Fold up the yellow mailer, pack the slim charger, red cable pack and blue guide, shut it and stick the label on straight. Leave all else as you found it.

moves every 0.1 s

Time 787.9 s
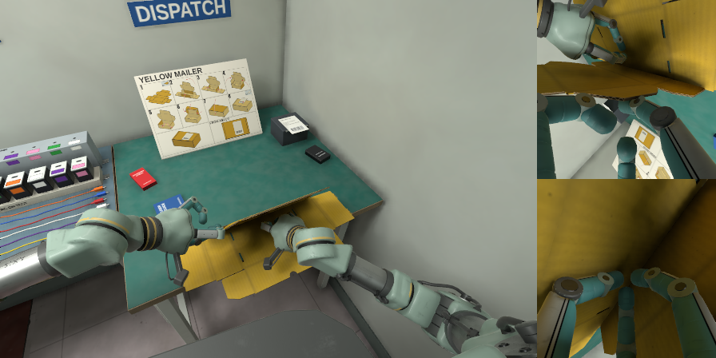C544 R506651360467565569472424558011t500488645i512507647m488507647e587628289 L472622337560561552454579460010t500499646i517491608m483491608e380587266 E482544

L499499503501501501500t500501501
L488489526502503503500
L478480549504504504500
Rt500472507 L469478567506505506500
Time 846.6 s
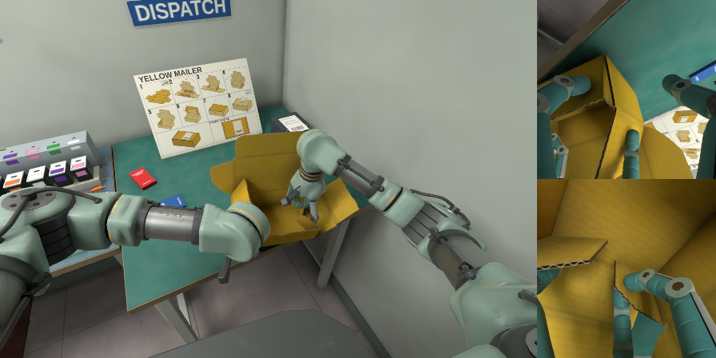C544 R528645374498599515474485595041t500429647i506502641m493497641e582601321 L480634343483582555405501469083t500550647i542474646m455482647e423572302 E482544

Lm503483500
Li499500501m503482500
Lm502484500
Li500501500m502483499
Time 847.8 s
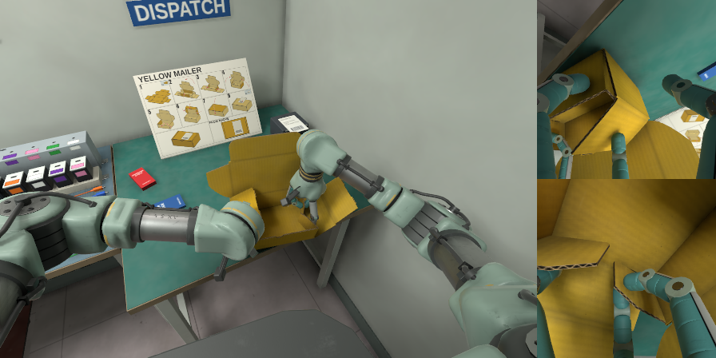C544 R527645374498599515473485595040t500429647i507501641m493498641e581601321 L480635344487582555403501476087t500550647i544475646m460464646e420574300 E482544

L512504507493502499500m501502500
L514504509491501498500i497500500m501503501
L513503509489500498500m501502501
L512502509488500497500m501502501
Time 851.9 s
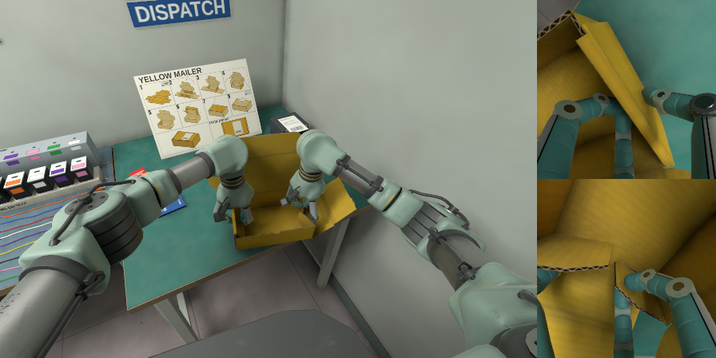C544 R527645375498599515473485595041t500429647i507502641m494498641e581602322 L481646363503600501402503480013t500526643i506493640m495493639e441577305 E482544

Lt500488496i493508495m504507497
Lt500489497i494508496m503507498
Lt500489497i495507496
Lt500490497i495507497m502506498
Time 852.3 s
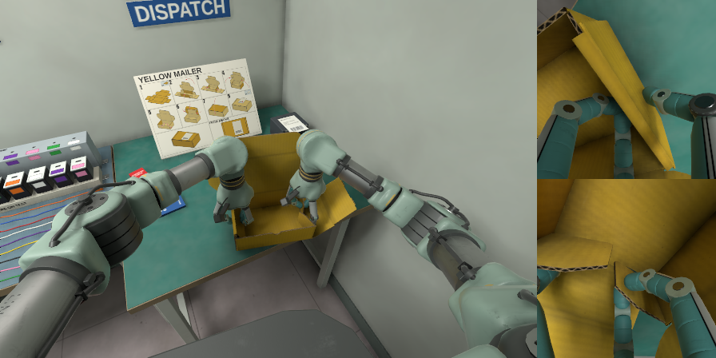C544 R527645374498599515473485595041t500429647i507502641m494498641e581601322 L481647363503600501402503480015t500527644i506492640m495492639e441577305 E482544

Lt500490497i496507497m502506498
Lt500487496i493509495m504508497
L497507498500500499500t500479492i484514488m513513490
L496507498500500498500t500478491i483514487m514513489
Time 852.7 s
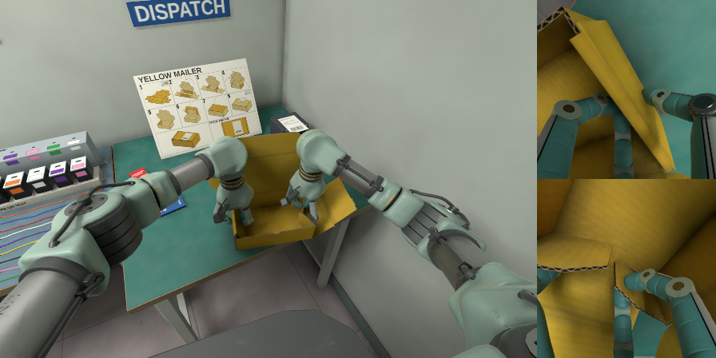C544 R527645374498599515473485595041t500429647i507502641m494498641e581601322 L481647363504600501402504480014t500525644i506492641m495492639e440577304 E482544

L495507498t500477490i481515485m516514487
L495506498500500498500
L494506498500500498500
L494506498500500498500
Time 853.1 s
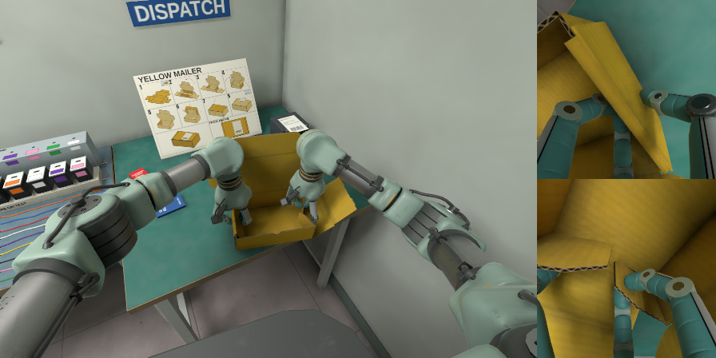C544 R527645374498599515473485595041t500429647i507502641m494498641e581601322 L480647363506600501402506480014t500523643i506491641m495491640e438578304 E482544

L494506498500500497500
L493506498501500496500
L493506497501500495500m516516486
L492506497501500495500
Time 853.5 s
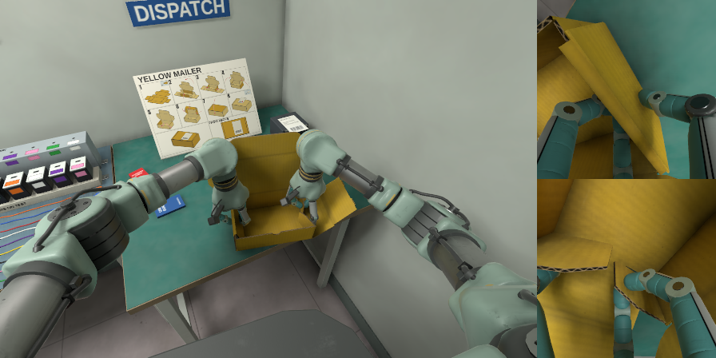C544 R527645374498599515473485595041t500429647i507502641m494498641e581601322 L479647362511599502403511480014t500522643i506490641m495490640e435579303 E482544

L492506497501500495500
L492506497501500496500
L492506497501499496500
L493506498501500496500t500483492
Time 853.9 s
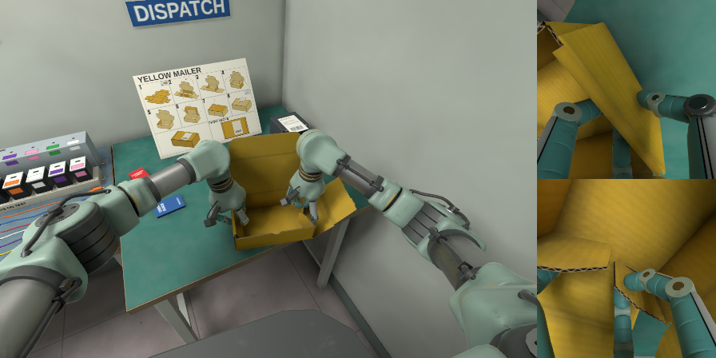C544 R527645374498599515473485595041t500429647i507502641m494498641e581601321 L479647362516599504403517480014t500520642i506489642m495489641e431580302 E482544

L493506498500500495500m517518484
L492506498500500495500
Lt500484493i481519483m516518485
L493505498500500497500
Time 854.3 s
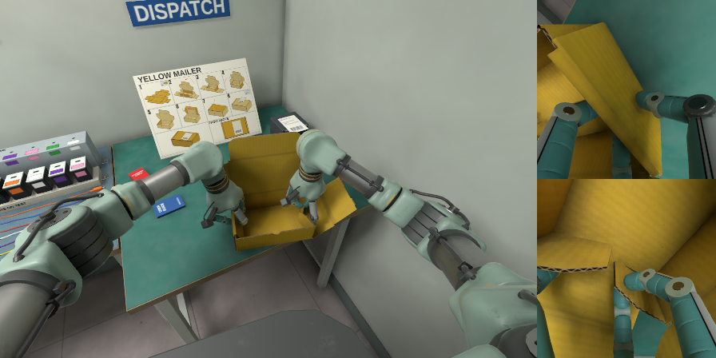C544 R527645374498599515473485595041t500429647i507502641m494498641e581601321 L479647362522598504404522481014t500519642i506488642m495488641e428581301 E482544

hold
hold
hold
L496505499500500503500t500489495i484513488m513514489
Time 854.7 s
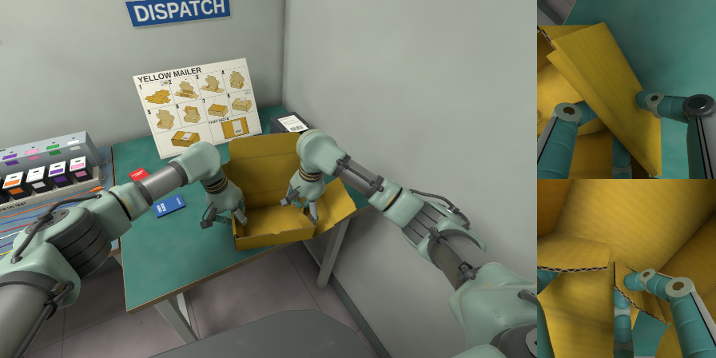C544 R527645374498599515473485595041t500429647i507502641m494498641e581601321 L479647362523597504405523481014t500519642i506488642m495488641e427582300 E482544

L498504500499500506500t500496499i495505497m505505497
L501504501499500508500t500501500i501500500m499500500
L502504502498500508500
L503504502498500508500
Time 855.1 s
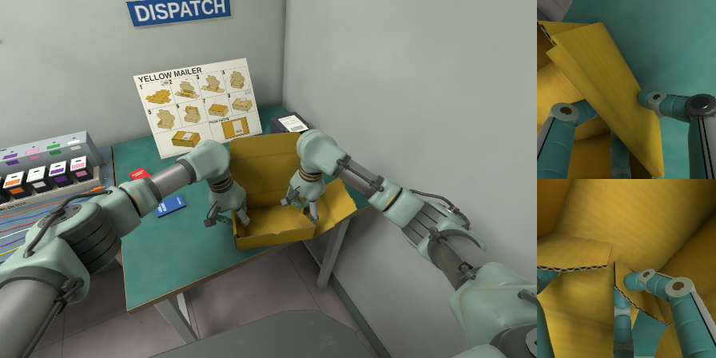C544 R527645374498599515473485595041t500429647i507502641m494498641e581601321 L479648363516599503403516481020t500521642i508485643m494485641e432580302 E482544

L504502502499501508500
L504500501499501508500
L504500501499501507500t500497499i498503499
L503501500499500506500t500507504i509505503m489504505
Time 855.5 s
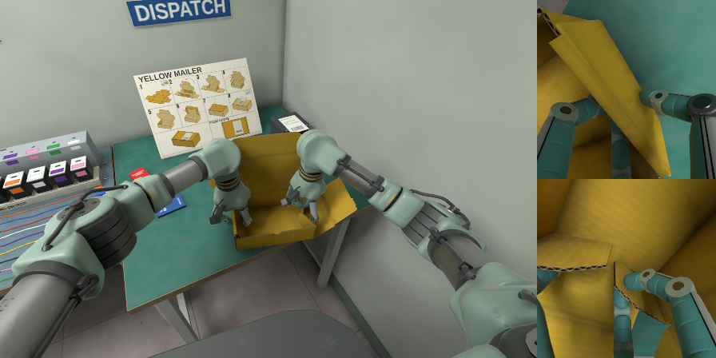C544 R527645374498599515473485595041t500429647i507501641m494498640e581601321 L480648363508600501402509481020t500523643i508486643m494486641e438579303 E482544

L503502500t500503503i505507502m493506503
L502503499500500503500t500498500i500508499m499508500
L500503499t500494498i496507497m504506497
L500502498500500502500t500495499i497504499m502504499
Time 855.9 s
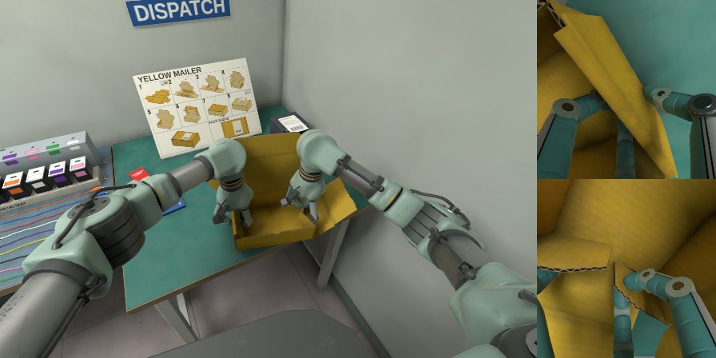C544 R527645374498599515474485595041t500429647i507501641m494498640e581601321 L481649363504600501402504481021t500527645i511492644m489492644e441578303 E482544

Lt500497499i500502500m499502500
Lt500499500i502501501m498501501
Lt500499500i503500501m497500501
Lt500499501m496500502
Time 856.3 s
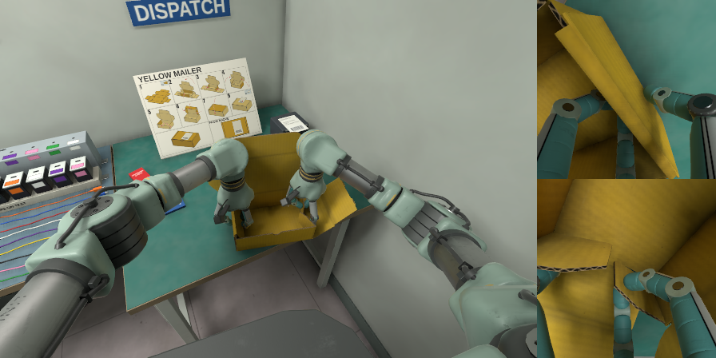C544 R527645374498599515474485595041t500429647i507501641m494498640e581601321 L481649363503600501402503481023t500529646i512491644m488491644e442578304 E482544

Lt500500501i504500502m496500502
Lt500497499i501502500m499501500
L498499498500500499500t500488496i490508495m511508494
L497498498500500498500t500479491i479514485m522514485
L496498498t500473487i473517478m527517479
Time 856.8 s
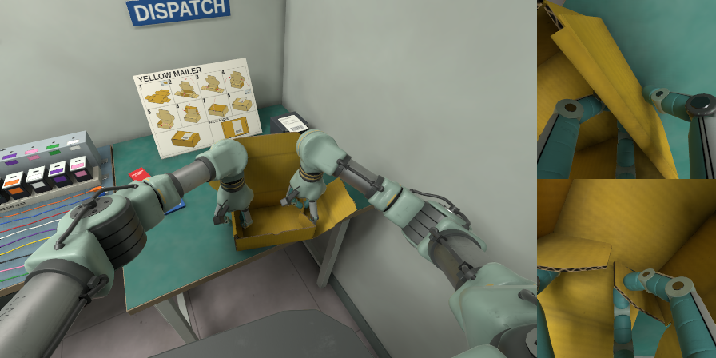C544 R527645374498599515473485595041t500429647i507501641m494497640e581601321 L481649363504600500402504481012t500525646i506494642m494494642e441579303 E482544

L497497498501500497500i479514482m520513483
L497497498t500476488i478513483m521513483
L497497498501500497500
L497497498501500497500
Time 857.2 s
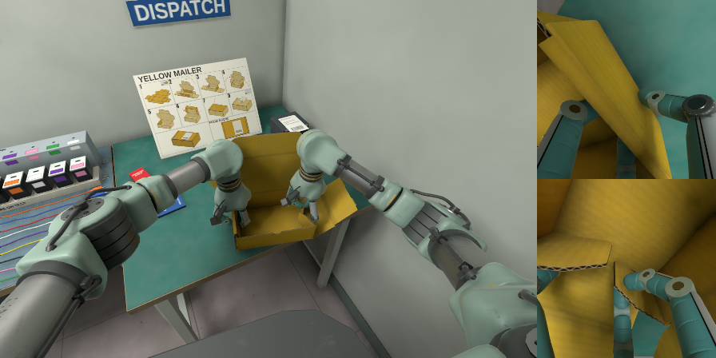C544 R527645374498599515473485595041t500429647i507501641m494497640e582601321 L480649363506600501402506481007t500521644i505496642m494496641e439579303 E482544

L496498498501500496500i479514482
L496498498501500495500
L496499498501500495500
L495498498501500495500
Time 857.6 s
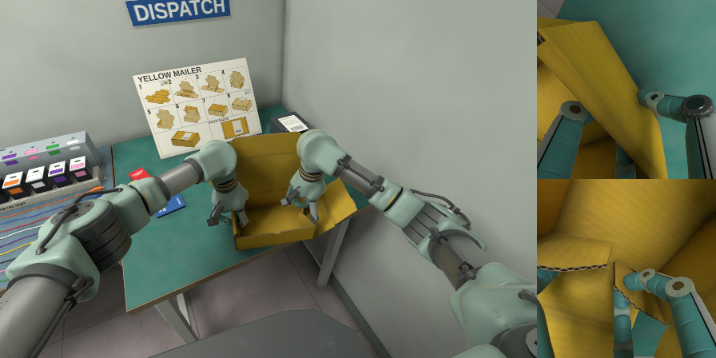C544 R527645374498599515474485595041t500429647i507501641m494497640e581601321 L479649362511599502402511482007t500520644i505495642m494495642e435580302 E482544

L495498498501500495500t500478489i478515481m522515482
L495498498501500495500m522515481
L495498498501500495500
L495498498501500495500
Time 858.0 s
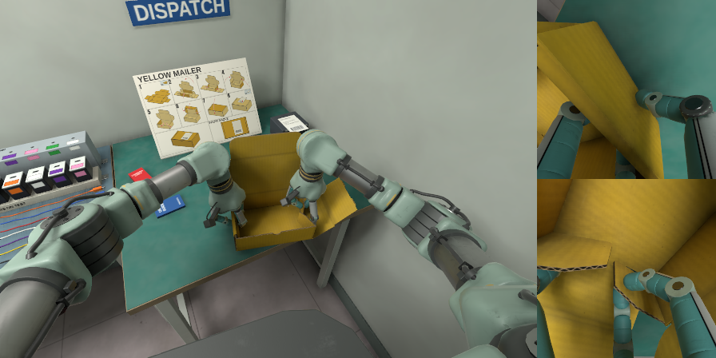C544 R527645374498599515474485595041t500429647i507501641m494497640e581601321 L479649362517599503403517482007t500519644i505494642m495494642e432581301 E482544

L495497499501500495500
L496498499501499495500i477516480
L496498499
hold
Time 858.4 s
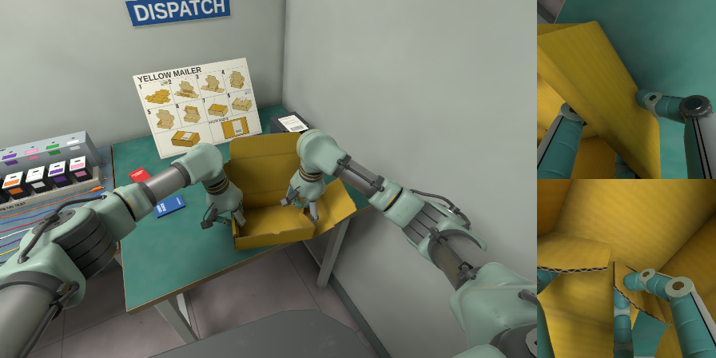C544 R527645374498599515474485595041t500429647i507501641m494497640e581601321 L478649362521598504404522482007t500518644i505494643m495494643e429582300 E482544

Lm523516480
L498497499500500499500
hold
hold
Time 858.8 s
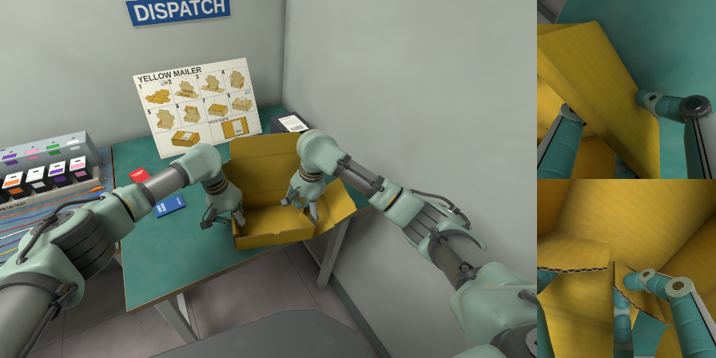C544 R527645374498599515473485595041t500429647i507501641m494497640e581601321 L478649362522597504404523482007t500518644i505493643m495493643e429583300 E482544

hold
L498498499500500502500t500480489i478517480m522516480
L499498499500500504500t500485493i485512487m515512488
L500498499499500506500t500495499i501503498m499503498
L500498499499500507500t500503502i512496503m488496503
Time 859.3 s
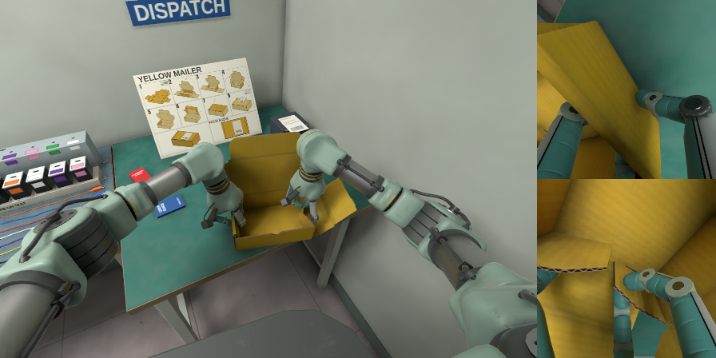C544 R527645374498599515473485595041t500429647i507501641m494497640e581601321 L478649362520598503404521482008t500519644i505493643m494493643e430582300 E482544

L501499499499500509500t500503503i514496504m486496504
L501499499498500511500t500502502i515496504m485496504
L502500499498501513500t500501501i512498503m489498503
L502501500498500514500i508499501m492499501
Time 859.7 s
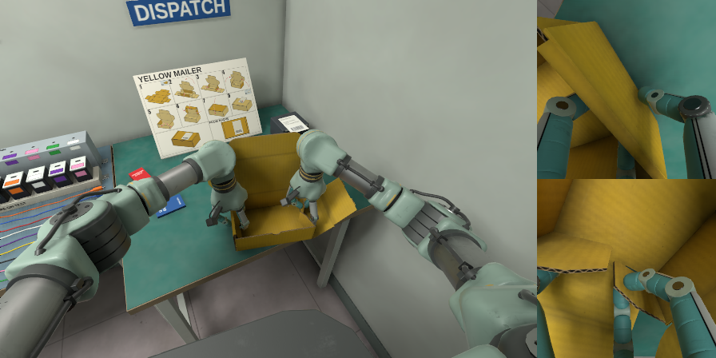C544 R527645374498599515473485595041t500429647i507501641m494497640e581601321 L479649363509600501402509482030t500522647i520488647m480488647e436580302 E482544

L503502500498500514500t500500499
L503502499498500512500i502501500m497501500
L502501499498500509500t500499499i499501499m499501500
Lt500495498i494503497m505503498
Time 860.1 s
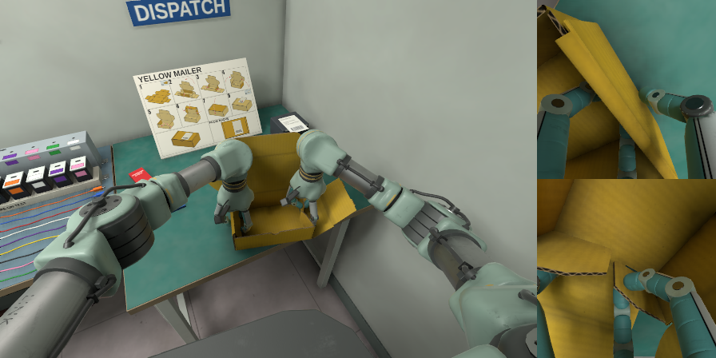C544 R527645374498599515474485595041t500429647i507501641m494497640e581601321 L479650363495600499402495482035t500523647i524488647m477488647e446578304 E482544

Lt500489496i486507494m513507494
Lt500484493i480510490m520511490
L500499498t500486494i485508493m515508492
Li492505496m508505496
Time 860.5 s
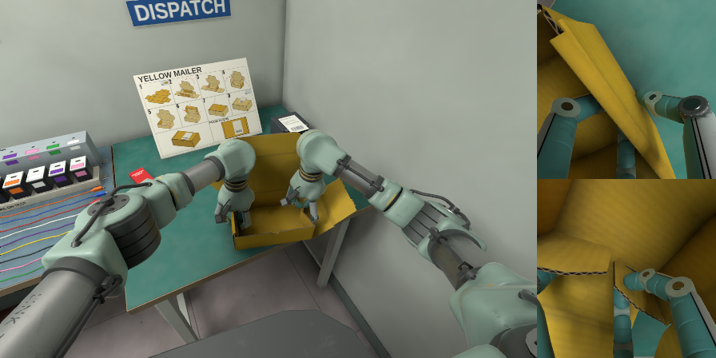C544 R527645374498599515473485595041t500429647i507501641m494497640e582601321 L479650363493600498402493482009t500518645i508495640m492494640e448578304 E482544

Lt500487495i498502500m502503500
Lt500480490i490507494m510507494
L502498498t500475486i485511489m516511488
L502498498500500498500i485511488
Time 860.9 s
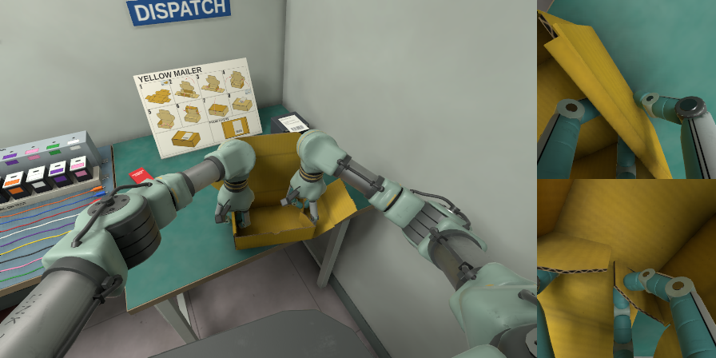C544 R527645374498599515473485595041t500429647i507501641m494497640e582601321 L478650363493600498402492482004t500516645i506496640m494495640e448578304 E482544

L501498498t500475486i482512486m518512486
hold
L500498497501500498500i482512486
L500498497501500497500m518512485
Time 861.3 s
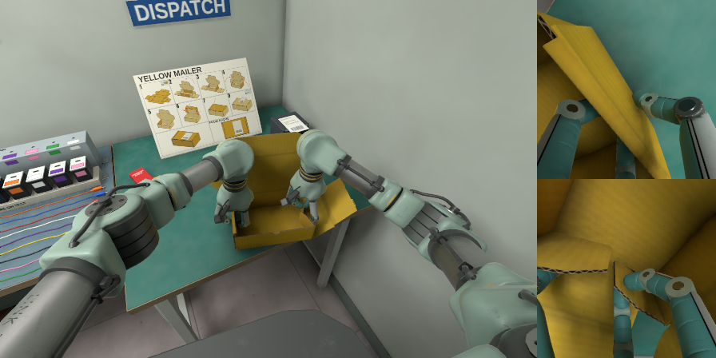C544 R527645374498599515474485595041t500429647i507501641m494497640e582601321 L478650363494600498402494482004t500515645i506495640m495495641e447578304 E482544

L500498497501500496500
L499498498501500494500
L499498498501500492500
L499498498502500491500
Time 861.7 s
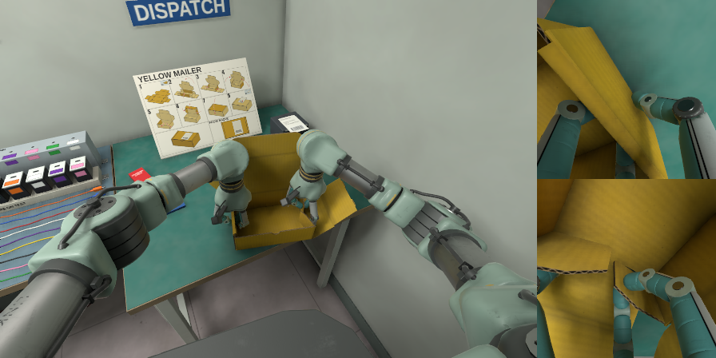C544 R527645374498599515474485595041t500429647i507501641m494497640e581601321 L478650363499600500402499481004t500514645i506494641m495494641e442579303 E482544

L498498497502500491500t500481489i487510490m513510490
L498498497502500490500
L498498498502500490500t500480488i484512488m516512487
L498498498502500489500t500484491i490509492m511509491
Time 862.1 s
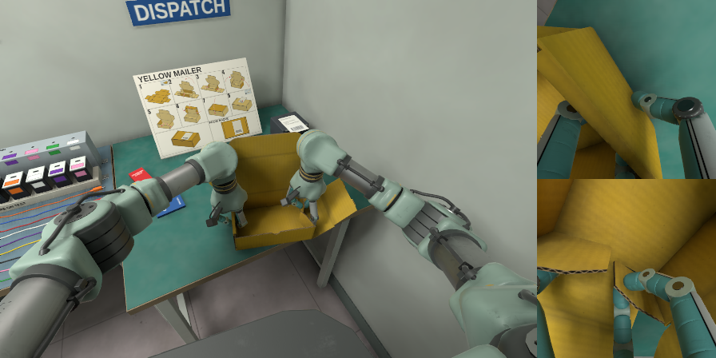C544 R527645374498599515473485595041t500429647i507501641m494497640e582601321 L478650362509600502402509482004t500514645i505494641m495494641e436581302 E482544

L498498498502500489500t500485492m510509492
L498498498502500491500
Lm511510491
hold
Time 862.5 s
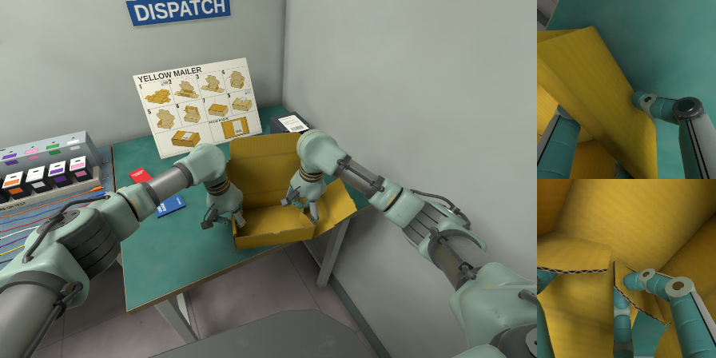C544 R527645374498599515473485595041t500429647i507501641m494497640e582601321 L478650362518598503403519482005t500514645i506493641m494493642e431583300 E482544

L499498499500500499500
hold
hold
hold
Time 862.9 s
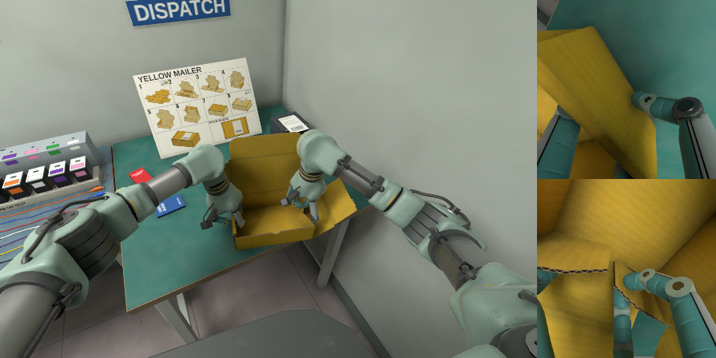C544 R527645374498599515474485595041t500429647i507501641m494497640e581601321 L477650362519598503404519482005t500514645i506493641m494493642e430583300 E482544

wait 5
R498502501499498500500 L499498497500498499500
R496502504499494500500 L499498495500494499500
R493502510500490500500e484504503 L499498493500490500500
R490502515500486500500 L499498491500486500500
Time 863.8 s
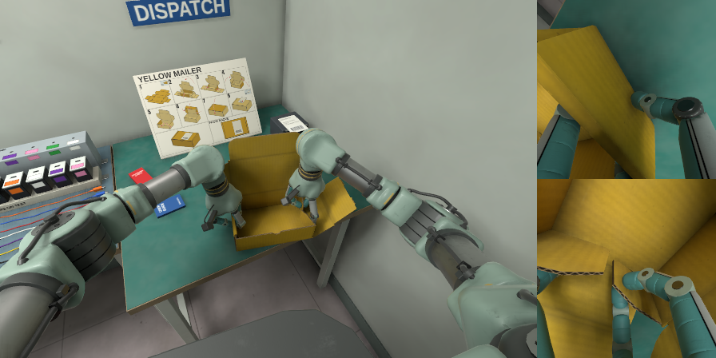C544 R526645375497599514467486593041t500429647i507500641m494496640e580601322 L477650362518598504405519476005t500514645i506493641m494493642e429583300 E482544

R488502519500484500500 L499498491500484500500e488497497
R489502521500483500500 L499498490500483499500
R490502518500485500500 L499498491500485499500
R492501514500488499500 L500498492500488499500
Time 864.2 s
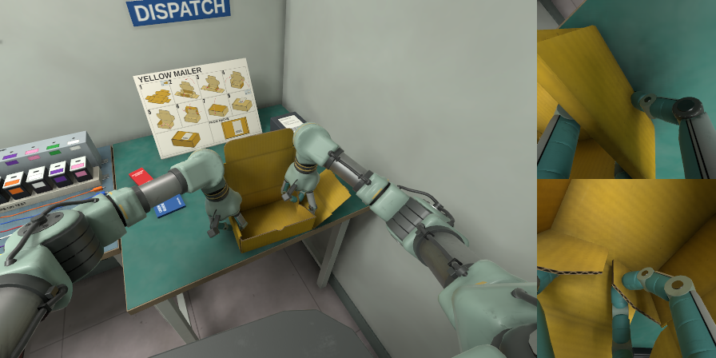C544 R523645381495599513452486586042t500429647i507499640m494495639e574601324 L477650359517598508410519460005t500513645i506493641m494493642e425582299 E482544

hold
hold
R498502501501499500500
L499499498500499500500
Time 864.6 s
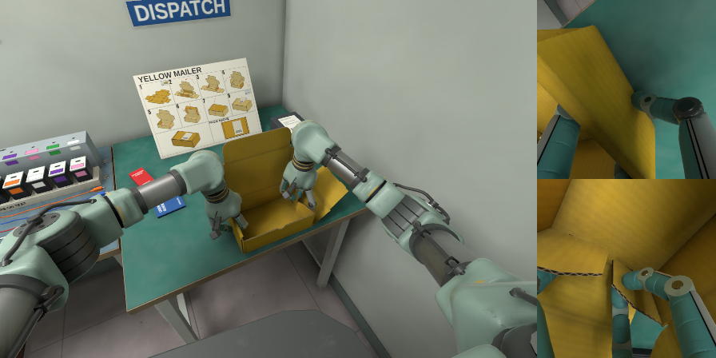C544 R522645383495599513448486584042t500429647i507499640m494495639e572601324 L477650358517598508412519456005t500514645i506493641m494493642e424582299 E482544

hold
R499502500500500500500 L499499499
Lt500484491i488511490m512511490
Lt500485492i489510491m511511491
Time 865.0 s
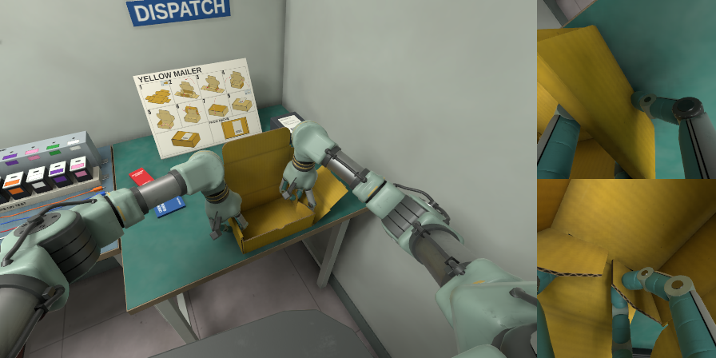C544 R522645383494599513447486584042t500429647i508499640m494495639e572601325 L477650358517598508413519455005t500513644i506493641m495493642e424582299 E482544

Rt500506500i498504501m500509503 Lm510511491
R499501499t500520499i507510506m493513507 L500498499499500501500
Rt500521500 L500498499498500504500
R499498498t500517500i506506504 L501498499497500507500
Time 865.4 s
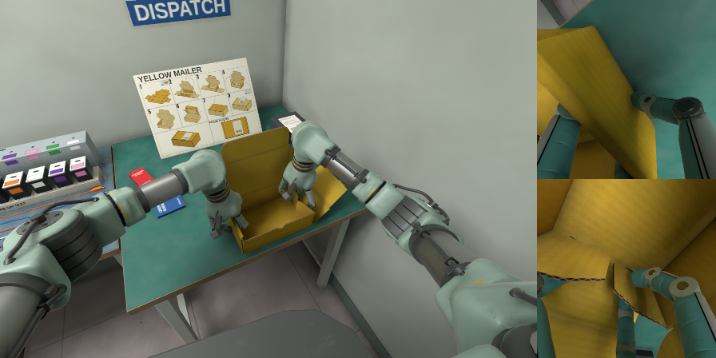C544 R522646383494599513447486584037t500448647i513507646m489506646e572601324 L477650358515599507412516455005t500513644i506493641m494493642e425582299 E482544

R500495497t500512500 L502498499496500508500
R501488495501498500500t500512500 L501498499497500508500
R502480495502495500500t500511500i518511501m480512501 L501498499497500506500
R503467494502492500500t500508499i518511500 L500498498498500504500
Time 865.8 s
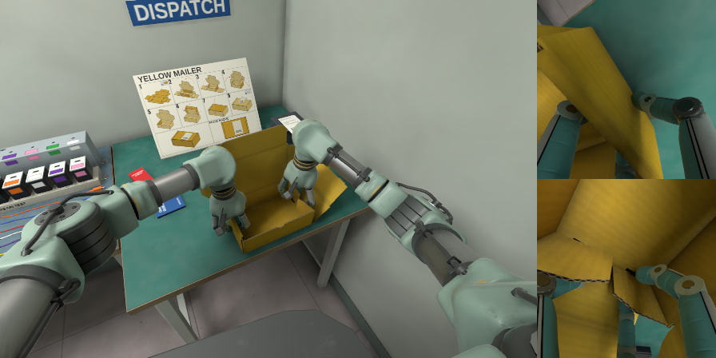C544 R522643382494599514445485582043t500462647i522513647m479512647e573600324 L478650358506600503411507455004t500514645i506494641m494494641e430579301 E482544

R504457492503490500500t500505500i515509500
R504455491503488499500t500501500 L499498498500500501500i490508492m510509492
R504461489504485499500t500498500e512486504
R501470484506476499500e511495499
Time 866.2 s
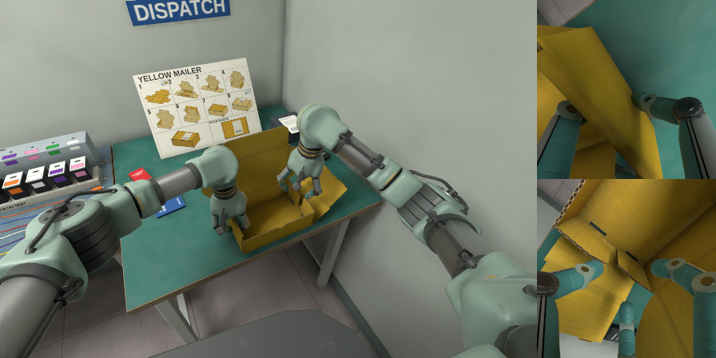C544 R524630380492598516434483573058t500463647i532519647m468519647e579594326 L478650358505600502411505454004t500514645i506494641m494494641e432579301 E482544

R497479478509466499500
R490485469511458498500
R484489462513454498500
R478491456513452498500e507519486
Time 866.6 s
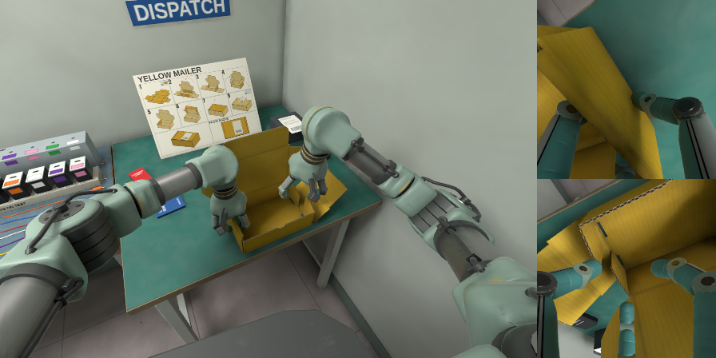C544 R521626371485596523410477536059t500462646i532519647m468519647e583596323 L477650358505600502411505454004t500514645i506494641m494494641e432579301 E482544

R474493453513451498500e502522485
R473495454512451498500e497523486
R472497457512451498500
R470502461513451499500
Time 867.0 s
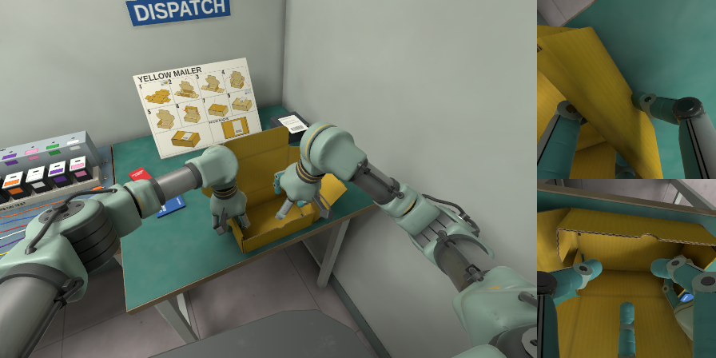C544 R512624357474593525404478482059t500462646i532519647m468519647e584603319 L477650358505600502411505454004t500514645i506494641m494494641e432579301 E482544

R467508464513451499500e483531482
R466515467513451499500e478536479
R465520471513451498500e474537477
R469521477512456498500e476533479
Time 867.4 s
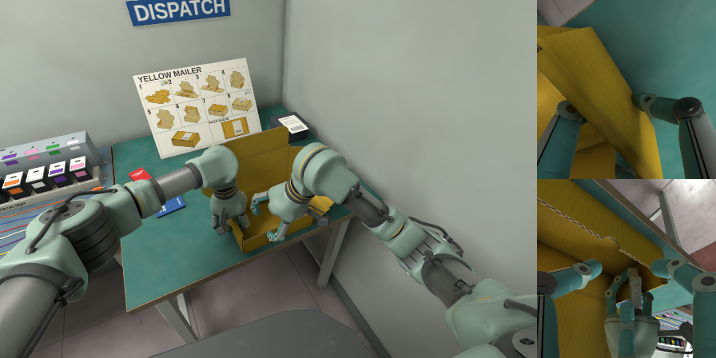C544 R502629347462590521427485433059t500462646i532519647m468519647e579612313 L477650358505600502411505454004t500514645i506494641m494494641e432579302 E482544

R475519485510463499500e479526482
R482515492507475499500
R486512497504486500500
R491508499
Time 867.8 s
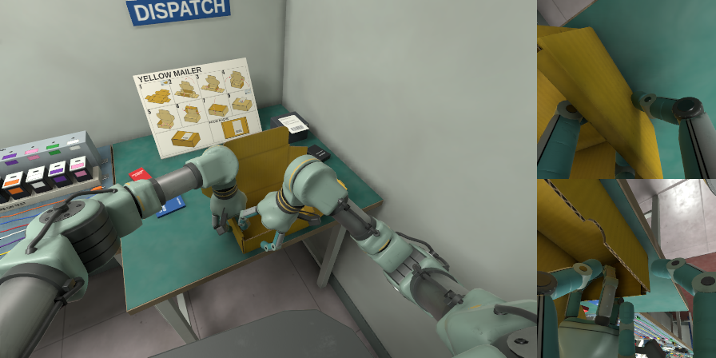C544 R496635345458589517448491415059t500462646i532519647m468519647e573619308 L478650358505600502411505454004t500514645i506494641m494494641e432579302 E482544

R494504500501498500500
hold
R499499499
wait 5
R499497498
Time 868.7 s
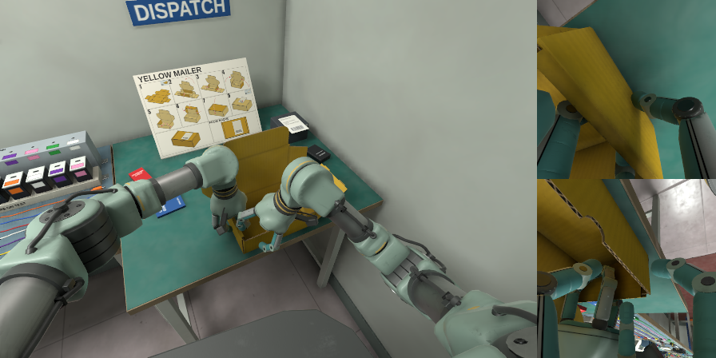C544 R495636345458589517449492415059t500462646i532519647m468519647e572620307 L478650358505600502411505454004t500514645i506494641m494494641e432579302 E482544

hold
hold
hold
R500501499500499500500
R500504499500498500500
